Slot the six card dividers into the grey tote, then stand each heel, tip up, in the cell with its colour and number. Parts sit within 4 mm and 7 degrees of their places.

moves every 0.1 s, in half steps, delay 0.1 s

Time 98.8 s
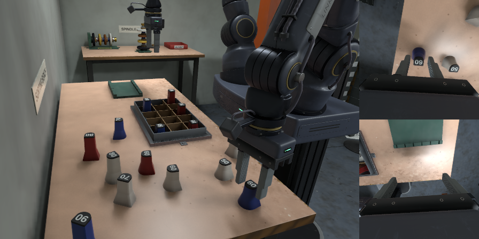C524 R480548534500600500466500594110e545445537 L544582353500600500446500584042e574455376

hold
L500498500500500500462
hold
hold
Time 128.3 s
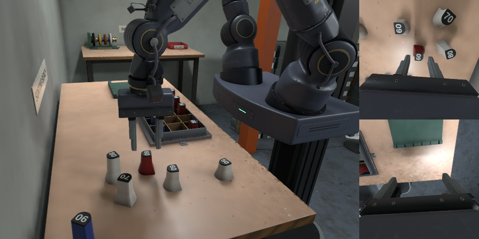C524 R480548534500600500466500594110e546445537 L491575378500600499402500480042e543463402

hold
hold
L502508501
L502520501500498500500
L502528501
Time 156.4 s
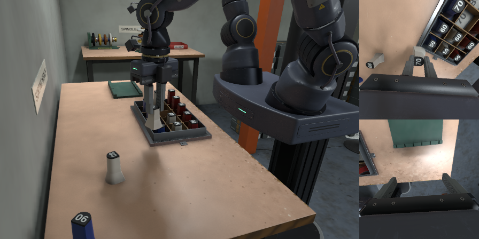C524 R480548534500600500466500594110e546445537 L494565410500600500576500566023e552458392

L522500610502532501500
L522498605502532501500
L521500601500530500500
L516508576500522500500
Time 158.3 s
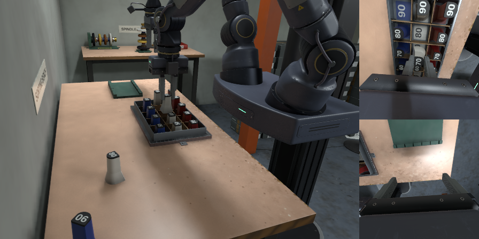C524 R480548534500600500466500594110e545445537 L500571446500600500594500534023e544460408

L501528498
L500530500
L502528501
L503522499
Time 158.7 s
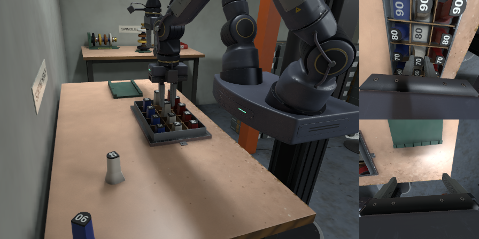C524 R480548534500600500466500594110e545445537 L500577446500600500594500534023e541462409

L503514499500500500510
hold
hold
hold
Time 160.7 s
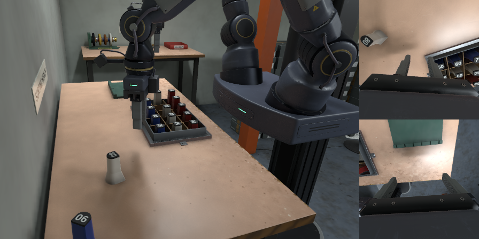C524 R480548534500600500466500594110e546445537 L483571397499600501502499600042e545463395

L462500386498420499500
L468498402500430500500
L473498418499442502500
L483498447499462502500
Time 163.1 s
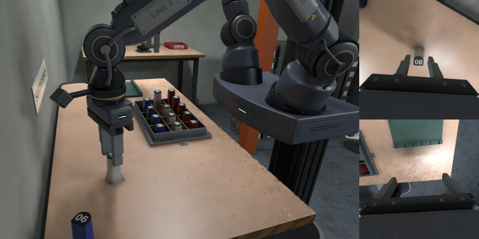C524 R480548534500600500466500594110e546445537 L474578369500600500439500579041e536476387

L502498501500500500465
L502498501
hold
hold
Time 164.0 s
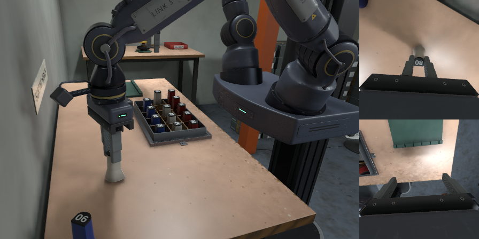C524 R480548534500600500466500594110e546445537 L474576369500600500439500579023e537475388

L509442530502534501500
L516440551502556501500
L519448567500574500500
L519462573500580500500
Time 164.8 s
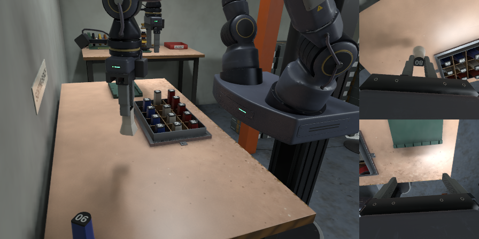C524 R480548534500600500466500594110e546445537 L479559392500600500521500598023e548462391

L520500576503584499500
L519498573501584498500
L520498576500584500500
L522498576502584501500
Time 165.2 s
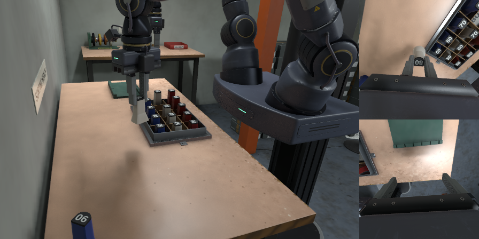C524 R480548534500600500466500594110e546445537 L483559408501600500575499566023e549461393

L521498574502584501500
L521500574500584500500
L522500576500584500500
L523498574502584501500
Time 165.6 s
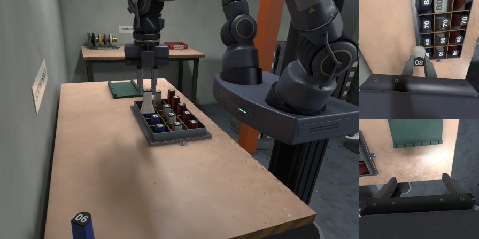C524 R480548534500600500466500594110e546445537 L487559425501600500600499509023e547461395

L521498574502584501500
L520498576500584500500
L521500574500582500500
L520502571502582501500
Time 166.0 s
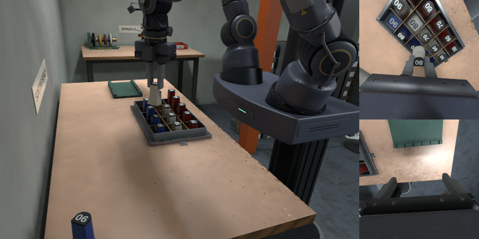C524 R480548534500600500466500594110e546445537 L491559441501600500585499448023e544462398

L520508571502580501500
L516524557500564500500
L513540540500546500500
L509538519502524501500
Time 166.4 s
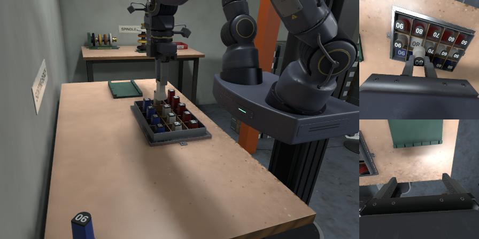C524 R480548534500600500466500594110e546445537 L495563457501600499541499409023e537468403

L505524506
L503510499
L503502499500500500500
hold
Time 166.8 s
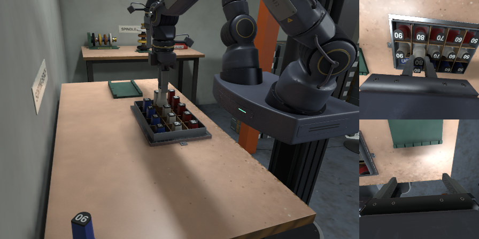C524 R480548534500600500466500594110e546445537 L496568458500600500535500406023e535470404

hold
L498504499499500502500
L498510499
L500520500
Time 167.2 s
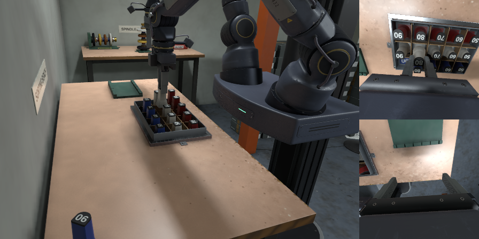C524 R480548534500600500466500594110e546445537 L495570458500600500534500406023e535470404

L501526498
L501530498
L503530499
L503522499
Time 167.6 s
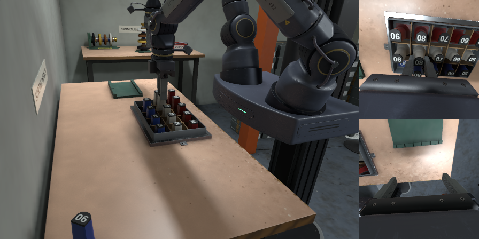C524 R480548534500600500466500594110e546445537 L495575458500600500534500406023e533472405

L503512499500500500510
L503504499
hold
hold
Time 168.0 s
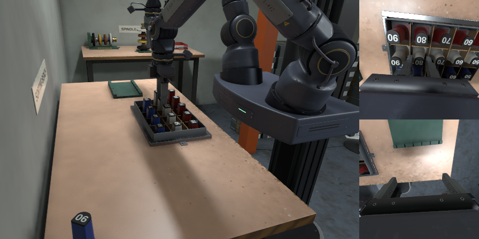C524 R480548534500600500466500594110e546445537 L495578458500600500534500406033e532474406

hold
L501490498
L501478498
L503462499
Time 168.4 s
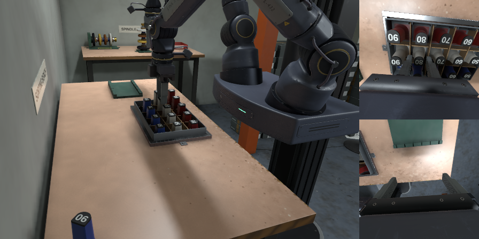C524 R480548534500600500466500594110e546445537 L495577458500600500534500406033e532474406

L502454494500496500509
L499464477500488500500
L494482452501476498500
L489494421503458497500
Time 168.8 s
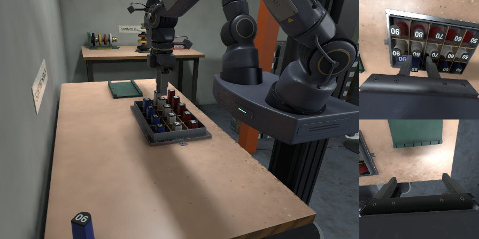C524 R480548534500600500466500594110e546445537 L495569455500600500540500408038e535470403

L484498397504446495500
L483498381504440495500
L483498380503438497500
L483498380505436497500
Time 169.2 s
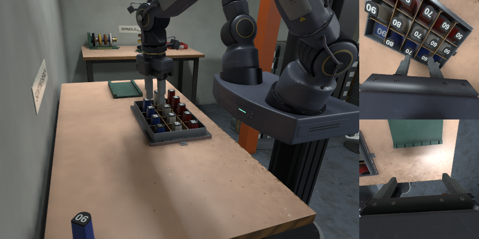C524 R480548534500600500466500594110e545445537 L491569432503600503573500432042e541468392

L482500377505434497500
L481500379505436497500
L482498377507436498500
L483498380506438500500
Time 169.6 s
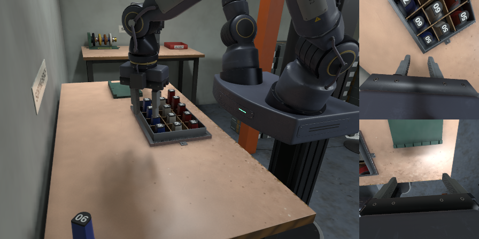C524 R480548534500600500466500594110e545445537 L487569406502600509597500474042e547468381

L482500377506436500500
L481500379506436500500
L481498379504436501500
L483498381504438501500
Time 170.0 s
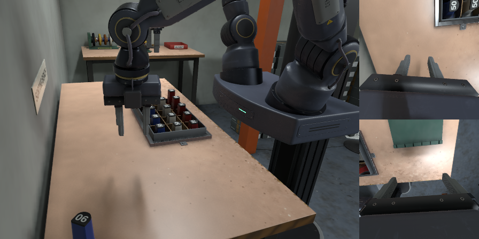C524 R480548534500600500466500594110e546445537 L483569379497599514597500523042e552470371

L481498379505438504500
L483500381505438504500
L483500381505436504500
L481500381503436505500
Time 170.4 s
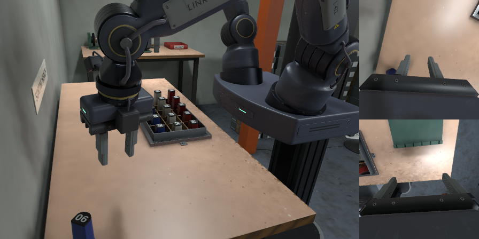C524 R480548534500600500466500594110e546445537 L479569353488598515576499565042e553475365

L481498379503438505500
L483500392503444505500
L487502408501450504500
L491502443501468504500
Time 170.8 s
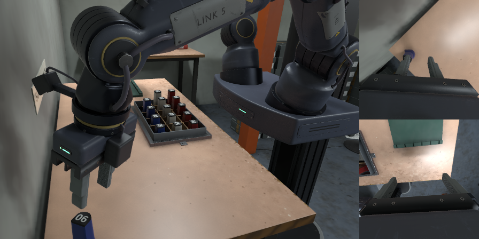C524 R480548534500600500466500594110e546445537 L475569328480597510541499591042e552484359

L496500467499484504500
L499500489499494502500
hold
hold
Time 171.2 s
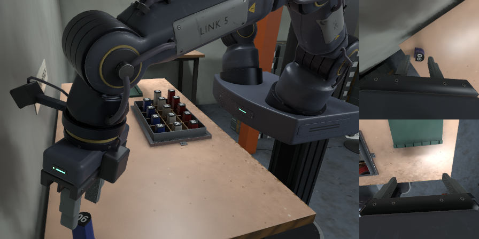C524 R481548534500600500466500594110e546445537 L474569322477597508529499596042e550488358

hold
L502498501
L502500501
L501508503498502499500
L500516506
L500524506501502498500
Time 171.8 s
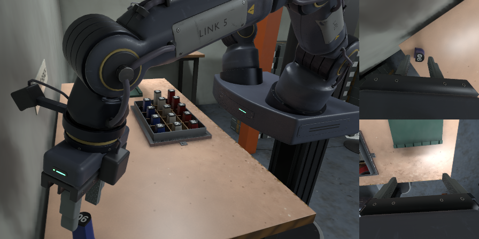C524 R480548534500600500466500594110e546445537 L474571322477597507530500595042e550489358

L501526503
L502522501
L502512501499500502460
L501506503499500502460
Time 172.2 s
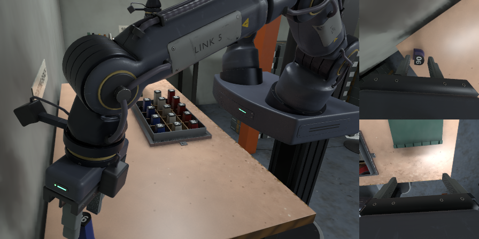C524 R480548534500600500466500594110e546445537 L474576323478597507531500595042e549491357

L501500503500500500460
L502498501
hold
L502498501500500500472
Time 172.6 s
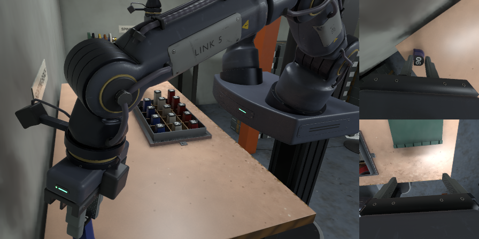C524 R480548534500600500466500594110e546445537 L474576323478597507531500595023e549491357

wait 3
L502496501
L502490501
L501478503
L502464507500502500500
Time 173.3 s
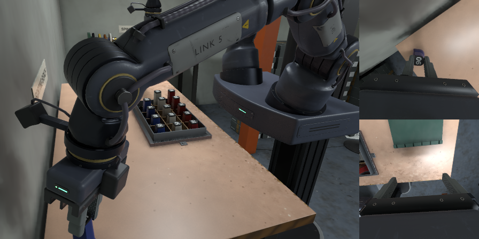C524 R480548534500600500466500594110e546445537 L474576323478597508531500595023e549491357

L504450528500506500500
L504442554500510500500
L505440585500514500500
L506446609500520500500
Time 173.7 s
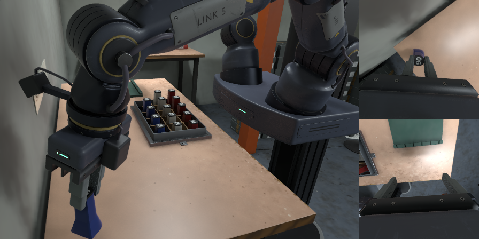C524 R481548534500600500466500594110e546445537 L474566329478597508535500594023e552483360

L507460624500524500500
L507476626500522500500
L506488628500522500500
L508494628502524501500
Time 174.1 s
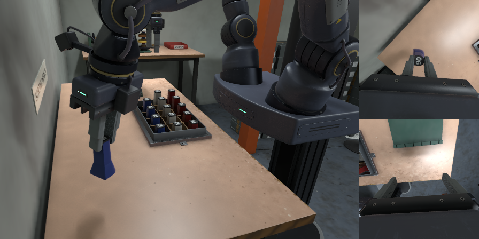C524 R481548534500600500466500594110e546445537 L475558354479597511549500587023e556470369

L509496626502524501500
L508498628500524500500
L507498626500522500500
L508498628500524500500
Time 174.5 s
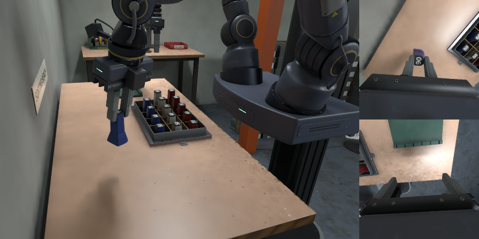C524 R480548534500600500466500594110e546445537 L476557381481597515563500577023e556464376

L508498622500524500500
L507498624503522499500
L507498626502522501500
L509498626500524500500
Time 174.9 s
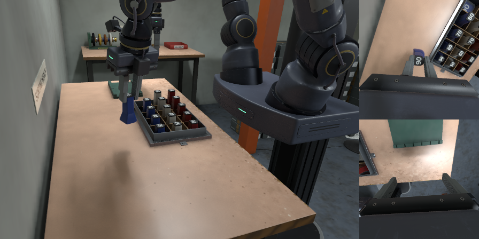C524 R480548534500600500466500594110e546445537 L477557409485597518576500565023e552461385

L507498624500524500500
L507498624500522500500
L507498624502522501500
L509498626502522501500
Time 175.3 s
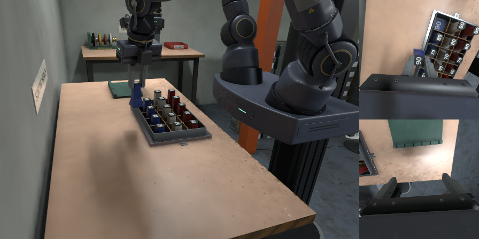C524 R480548534500600500466500594110e546445537 L478557436488597520586500551023e546461395

L507502611500520500500
L507508599500518500500
L505524564502512501500
L504538533502506501500
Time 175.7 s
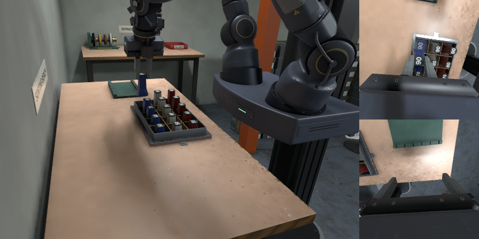C524 R480548534500600500466500594110e546445537 L479558462492597522593500537023e540464408

L503536509
L502526501
L503512499499500502500
hold
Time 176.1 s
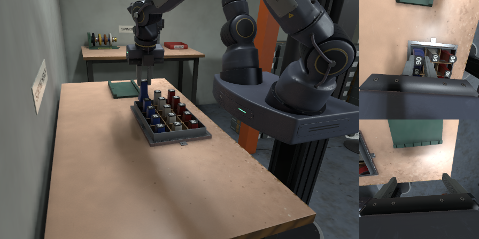C524 R480548534500600500466500594110e546445537 L479566466492597522594499534023e536468411

hold
hold
L501498498
hold
L501500498
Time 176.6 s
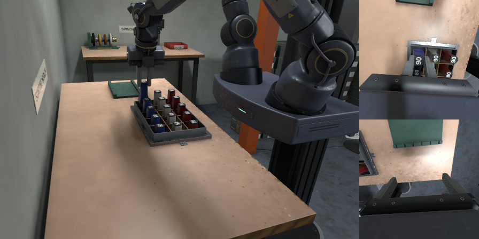C524 R480548534500600500466500594110e546445537 L479566466492597522594500534023e536468411

L501506498
L501514498
L501524498
L503530499
